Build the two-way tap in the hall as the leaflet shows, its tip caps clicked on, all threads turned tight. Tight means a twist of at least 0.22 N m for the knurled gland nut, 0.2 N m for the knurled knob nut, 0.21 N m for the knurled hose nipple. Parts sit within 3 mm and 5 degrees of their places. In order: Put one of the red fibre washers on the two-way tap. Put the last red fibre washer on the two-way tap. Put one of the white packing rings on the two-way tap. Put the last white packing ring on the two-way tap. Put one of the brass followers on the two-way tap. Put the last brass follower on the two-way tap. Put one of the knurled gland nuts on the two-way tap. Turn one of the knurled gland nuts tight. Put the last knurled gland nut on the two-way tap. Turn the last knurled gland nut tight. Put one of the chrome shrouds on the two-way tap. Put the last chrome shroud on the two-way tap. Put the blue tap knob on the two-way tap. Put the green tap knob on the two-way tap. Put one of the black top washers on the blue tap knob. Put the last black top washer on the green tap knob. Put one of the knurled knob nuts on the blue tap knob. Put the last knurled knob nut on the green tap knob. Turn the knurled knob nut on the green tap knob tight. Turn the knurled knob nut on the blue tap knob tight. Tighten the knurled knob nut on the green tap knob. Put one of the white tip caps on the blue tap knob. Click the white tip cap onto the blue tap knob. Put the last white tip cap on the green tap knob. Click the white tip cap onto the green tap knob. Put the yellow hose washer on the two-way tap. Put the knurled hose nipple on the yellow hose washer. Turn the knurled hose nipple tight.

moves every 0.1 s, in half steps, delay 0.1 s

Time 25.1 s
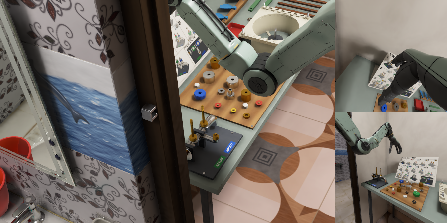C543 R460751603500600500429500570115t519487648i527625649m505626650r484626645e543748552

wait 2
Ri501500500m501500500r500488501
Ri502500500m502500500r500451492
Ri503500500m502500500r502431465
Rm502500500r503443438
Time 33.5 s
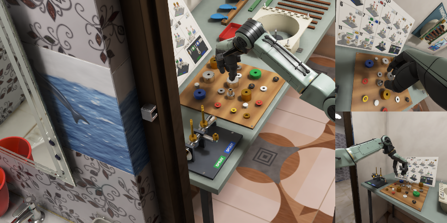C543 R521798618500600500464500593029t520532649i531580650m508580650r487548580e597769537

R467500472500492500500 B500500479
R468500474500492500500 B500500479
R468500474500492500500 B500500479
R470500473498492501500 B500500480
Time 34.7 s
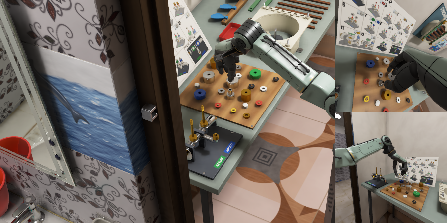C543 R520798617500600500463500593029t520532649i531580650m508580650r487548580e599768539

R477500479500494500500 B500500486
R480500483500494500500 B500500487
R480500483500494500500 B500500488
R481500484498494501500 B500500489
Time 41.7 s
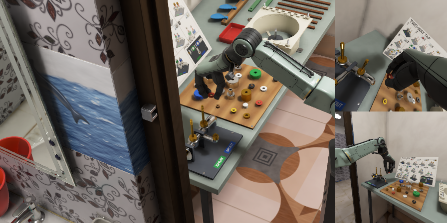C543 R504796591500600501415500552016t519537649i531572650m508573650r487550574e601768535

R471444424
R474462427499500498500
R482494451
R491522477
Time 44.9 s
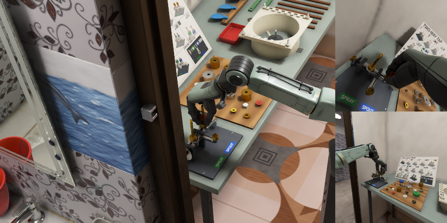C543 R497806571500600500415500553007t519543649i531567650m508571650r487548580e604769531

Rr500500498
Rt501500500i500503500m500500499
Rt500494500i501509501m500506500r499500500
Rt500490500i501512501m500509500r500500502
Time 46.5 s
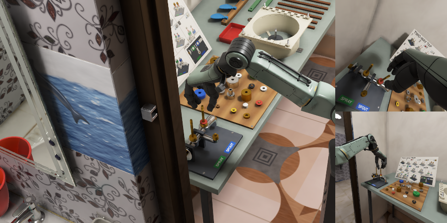C543 R498788572499600500417499556030t519532649i531580650m508580650r487548580e600768532

R552488536500530500500
R557514540500534500500
R554524540502534499500
R549528536500534497500
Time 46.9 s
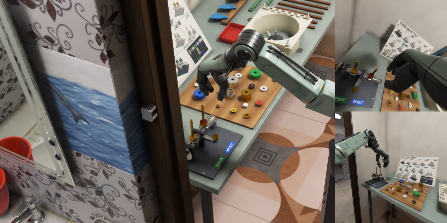C543 R510787581499600500435499576030t519532649i531580650m508580650r487548580e604769531

R545528534499534498500
R543528531502534499500
R543526531502534499500
R544528530502534499500
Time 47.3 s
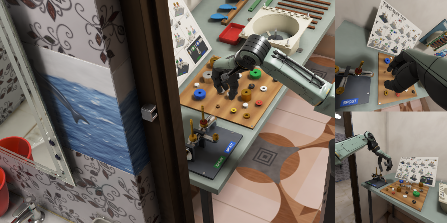C543 R519792587500600500454500589030t519532649i531580650m508580650r487548580e608769530

R544528530502534499500
R543528531500534500500
R544528532500534500500
R545528534502534499500
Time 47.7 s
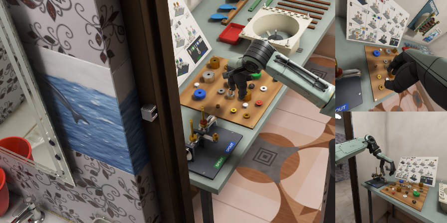C543 R529798594499600500479500598030t519532649i531580650m508580650r487548580e612770528

R548530534502534499500
R552536536502534499500
R552540536500532497500
R543546531500526500500
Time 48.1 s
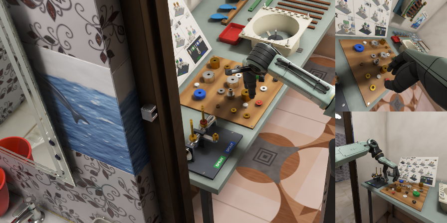C543 R540806602500600500505500600030t519532649i531580650m508580650r487548580e614770528

R531552522500518500500
R518548511
R508538504502502499500
R503520500
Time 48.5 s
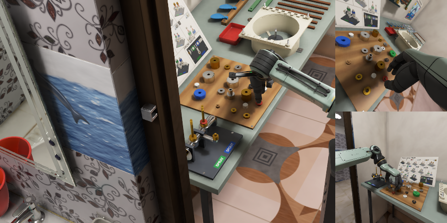C543 R546817606500600500517500599030t519532649i531580650m508580650r487548580e615770526

hold
hold
R498510501
R500522503
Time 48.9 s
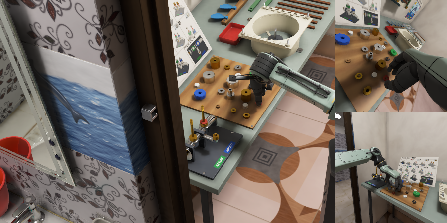C543 R546819606500600500517500599030t519532649i531580650m508580650r487548580e615770526

R500524503
R500524500
R500518500
R500512500
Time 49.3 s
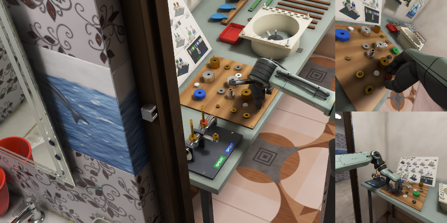C543 R546824607500600500516500599030t519532649i531580650m508580650r487548580e615770526

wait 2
Rt500502500i500499500m500499500
R502500499t500505500i500496500m500496500
Rm500496500
Rt500505500i500496500m500495500
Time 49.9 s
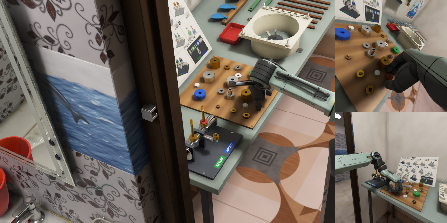C543 R546824607500600500516500599027t519533649i531579650m508579650r487548580e615770526

Rt500504500i500496500m500496500
Rt500504500i500496500m500495500
Rt500505500i500495500m500495500
Rt500501500i500498500m501500500
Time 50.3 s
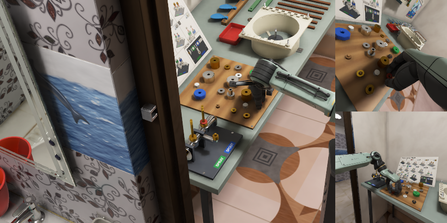C543 R546824606500600500516500599017t519537649i531573650m508573650r487548580e615770526

Rt501504498m500499499r500500498
Rr500500497
R500496500r500500496
R500490500
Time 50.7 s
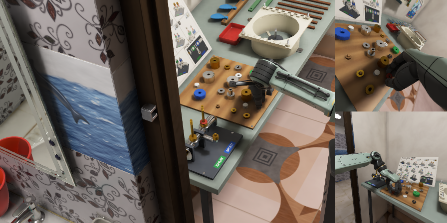C543 R546824606500600500517500599016t520538648i531573650m508573650r487548578e616770526

R500480500r500501497
R496468498
R486448488500494500500
R473432477500488500500
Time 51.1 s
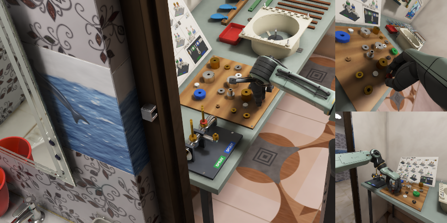C543 R546820606500600500517500599016t520538648i531573650m508573650r487549574e615770526

R454432462500478500500
R440440450499468498500
R441448447499464498500
R443454450498462501500
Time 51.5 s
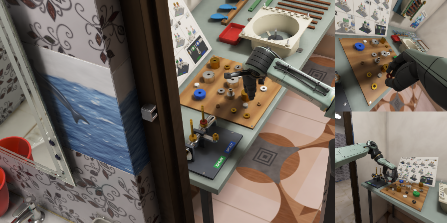C543 R535804597500600501497499600016t520538648i531573650m508573650r487549574e613770528

R446458453498462501500
R448458456498464501500
R449460458498464501500
R451464457498462501500
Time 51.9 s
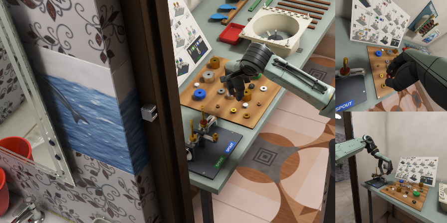C543 R524795588500600501472499596016t520538648i531573650m508573650r487549574e611770529

R450466455498462501500
R447468455500464500500
R444472452499464498500
R442476451497464500500
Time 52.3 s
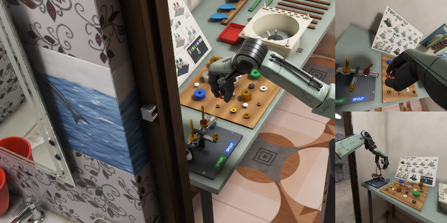C543 R511786576500600501443499582016t520538648i531573650m508573650r487549574e603769530

R438482446498464501500
R433486443498464501500
R429492438498466501500t499503500i499498499
R432502441498470501500
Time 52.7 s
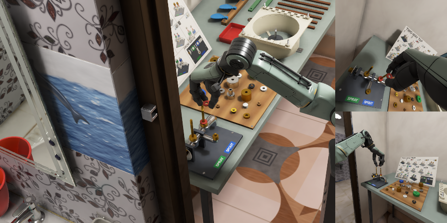C543 R499783566501600501425500566016t520538648i531573650m508573650r487549574e597768531

R452518458498482501500
R477528479498492501500
R494522495
hold
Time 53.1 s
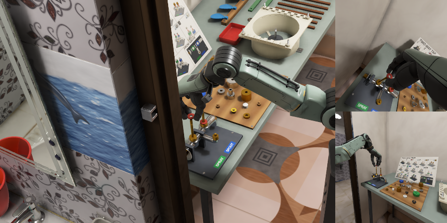C543 R488786556501600500415501553016t519538649i530573650m508573650r487549574e591767531

hold
hold
R498502501
R500504503
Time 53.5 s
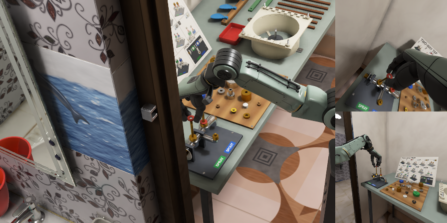C543 R488787556500600500415500553016t519538649i530573650m508573650r487549574e592767531

R501504502
hold
R500504500
R500506500
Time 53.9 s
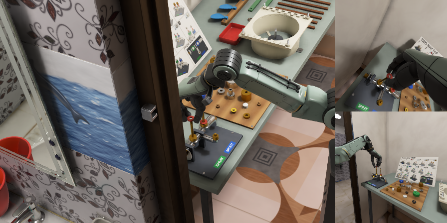C543 R488788556500600500415500553016t519538649i530573650m508573650r487549574e592767531

R500506500
R500504500
hold
hold
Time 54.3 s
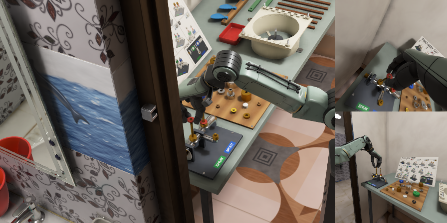C543 R488789556500600500415500553016t519538649i530573650m508573650r487549574e593767531

R500518500
R500536500t501503499
R501548502
R500554500
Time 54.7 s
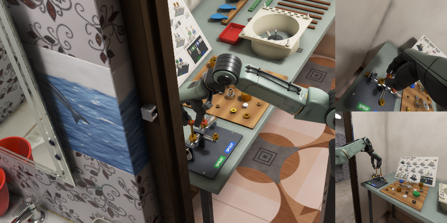C543 R488793556501600500415501553016t519538649i530573650m508573650r487549574e594768531

R500552500
R500544500
R500530500
R502518499
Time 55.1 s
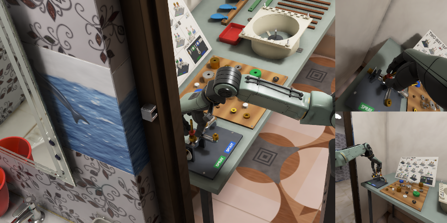C543 R488805556501600500415501553016t519538649i530573650m508572650r487549574e598768530

R502508499
R500504500
hold
hold
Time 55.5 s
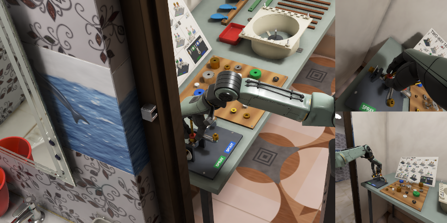C543 R488807556500600500415500553016t519538649i530573650m508572650r487549574e598768530

Ri500499500
Rt500501500i500499500m500499500
Rt500499500i500501500m500501500
hold
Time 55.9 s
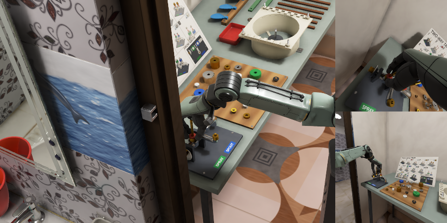C543 R488807556500600500415500553017t519537649i531573650m508573650r487549574e598768530

Rt500499500i500501500m500501500
Rt500499500i500501500m500502500
Rt500497500i500503500m500504500
Rt500495500i500505500m500506500r500500502
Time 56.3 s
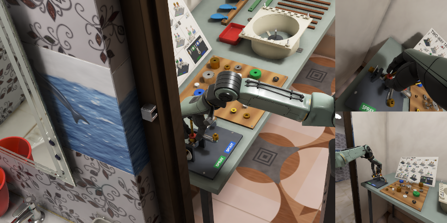C543 R488807556500600500415500553021t519535649i531575650m508575650r487549574e598768530

Rt500497500i500505500r500499503
Rr500499504
R500496500r500499503
R500482500r500500502
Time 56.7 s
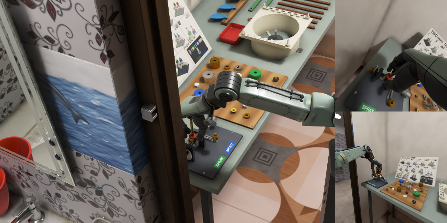C543 R488807556500600500415500553029t519532649i531580650m508580650r487548578e598768530

R500466500
R500446500r500500501
R500430500
R500424500
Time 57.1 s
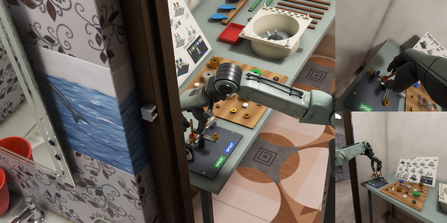C543 R488795556500600500416500553029t519532649i531580650m508580650r487548580e595768530

R500428500500500500500
R500442500
R500458500
R500480500
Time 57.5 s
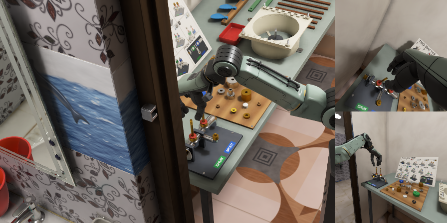C543 R488783556500600500416500554029t519532649i531580650m508580650r487548580e591767531

R498494501
hold
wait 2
Rt500495501i499507502m500496497
Rt500482502i497521503m498481483
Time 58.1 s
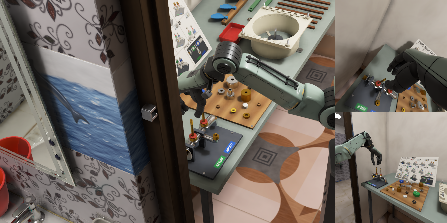C543 R488782556500600500416500553029t519532649i531580650m508580650r487548580e590767531

Rt500467501i494534501m499473462
Rt501463498i494535497m500481456
Rt501473496i493522495m501493462
Ri495510497m501500480
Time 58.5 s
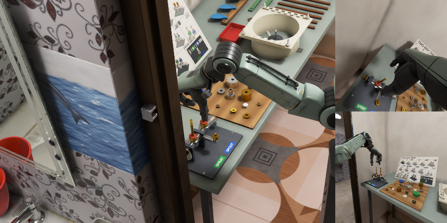C543 R488782556500600500416500553065t519500650i525615652m507553611r487548580e590767531

Rt500495499m501500491
hold
Ri499500500
Rm500500499
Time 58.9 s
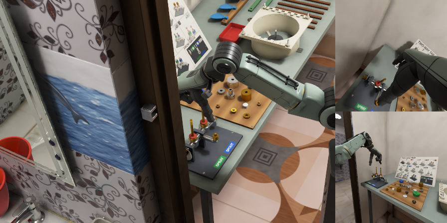C543 R488782556500600500416500553082t519487647i520624649m508552590r487548580e590767531

R502498503t500506501i499498500
R508494514t500510501i500494501
R515494531t500511501i500491501
R528500559499502498500t500511500i500491500
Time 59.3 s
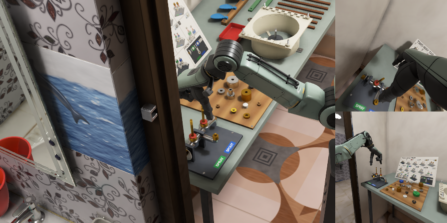C543 R489781559500600500416500554072t520495649i519619650m508553590r487548580e590767532

R539510583498504497500t500510500i500490500
R543520592498504497500t500511500i500490500
R546526593498504497500t500509497i500490499
R546532593499504496500t500510491i500490493
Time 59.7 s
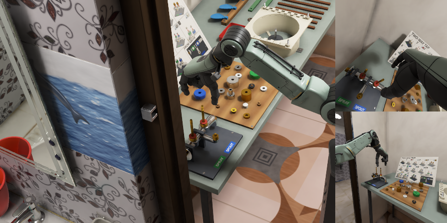C543 R499785579502600498417503556049t520510648i520604650m508553590r487548580e594767536

R543536592499504496500t501510484i501490487
R544538590499506496500t501507486i502491484
R545538591499506496500t502506489i502492488
R543540592498506497500t502507495i502491494
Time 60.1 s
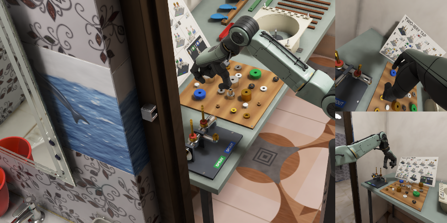C543 R508792597505600496419507558032t521521632i521591634m508553590r487548580e596767539

R543540592498506497500i501492498
R544538590499506496500t500505499i500497500
R542536591499506496500t499504500
R544538590499504496500t500504499i501492498m500500498r500500499
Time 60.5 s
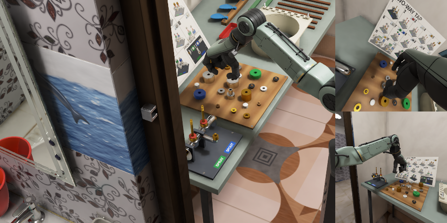C543 R518801618508599493422510561021t522528629i523583630m508553590r487548580e596766546

R543538592499504496500t500499500i500498500m499500500r499500500
R545540591499504496500t500501500m500500501
R541540586500504497500t500505499i500497499m500499500r500500499
R534546569502504499500t501513496i502488495m500500496r501500497
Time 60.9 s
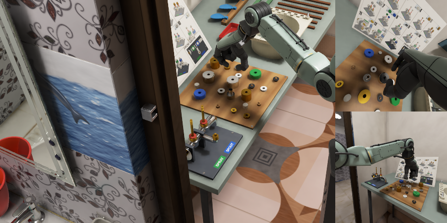C543 R528810638511599491424514563018t522530629i523581630m508552590r486548579e594763556

R524552549t500500501i500501500m500500501r501500501
R512550526502502499500i499506502m500500502r500500502
R503538510t500494502
R500522500t500498500
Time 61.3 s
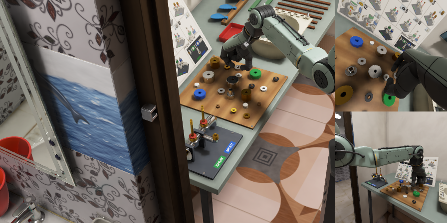C543 R532821648511599490425515565014t522533629i523580630m508552590r487548580e594761563

hold
hold
R500500500
R500502500
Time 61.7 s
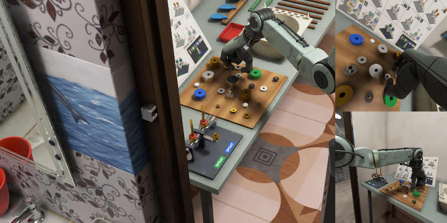C543 R532822648511599491425515565016t522532629i523581630m508552590r487548580e594761562

R500510500
R500520500
R500524500
R500522500
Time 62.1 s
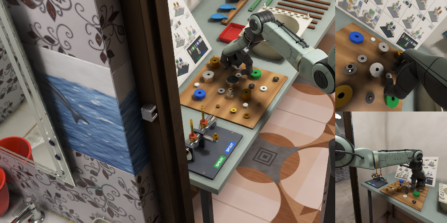C543 R532826648511599491425515565016t522532629i523581630m508552590r487548580e594761562

R500516500
R500510500
R500506500
hold
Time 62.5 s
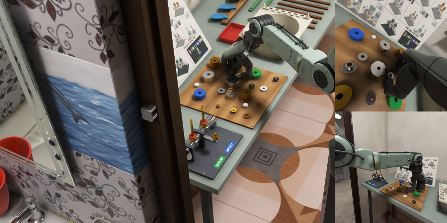C543 R532829648511599491425514565016t522532629i523581630m508552590r487548580e594761563

hold
R500502497t500503500i500498501
Rt500505500i500496501
hold
Rt500503500i501495500
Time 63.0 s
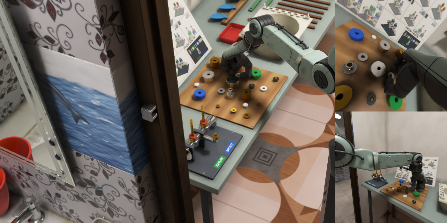C543 R532829648511599491425514565011t522535629i523578630m508552590r487548580e594761562

Ri501495500
R502500499t500501500i501495500
R502500499t500498500i499500500
Rt501501499i500499499m500500497r500500498
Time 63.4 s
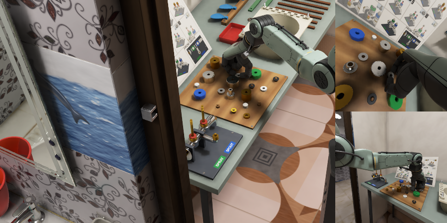C543 R532829648511599491425514565007t522536629i524573631m508552590r487548580e594761562

Ri500500499m500499496r500500496
Rt500503499i500498499m500500496
R500494500m500500496r500500496
R500488500m500500497r500500497
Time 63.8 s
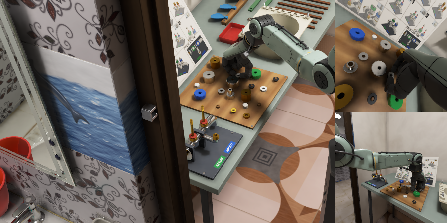C543 R532829647511599491425515565007t522537629i524573630m508552585r487548576e594761562

R500480500i500498500m500500497r500501497
R498470497m500501498r500501498
R492450486i500497500m500501498r500501498
R486434468498498501500
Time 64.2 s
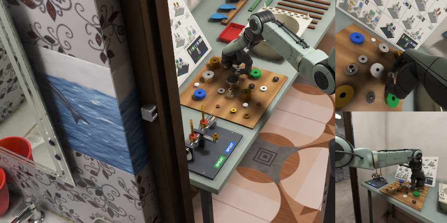C543 R532821646511599491425514565007t522537629i524573630m508553581r487549572e594762561

R474432445498496501500
R464438425499496498500
R461444417499496498500
R460448415499494498500
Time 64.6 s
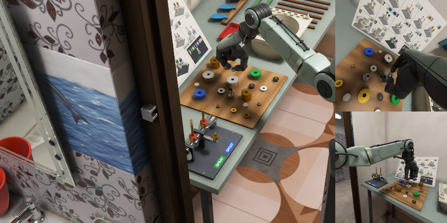C543 R526808634511599492424514563007t522536629i524572631m508553581r487550572e595764556

R460448415497494500500
R460448415497494500500
R459448414498494501500
R457452412498494501500
